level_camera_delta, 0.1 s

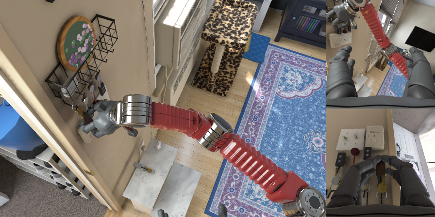R -212 749 390, -65 72 26, -37 0 -93, 0, tips 18 -5 146, 18 8 146, -18 20 146, -18 -20 146. L 75 707 114, -1 7 100, 96 -29 3, 126, tips 18 74 147, 18 -74 147, -18 -74 147, -18 74 147. Camera 2138, 0 86 50, 100 -1 0

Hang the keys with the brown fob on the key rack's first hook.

R492509503502500506501t500502499i500496499m500495498r500505498 L500500500
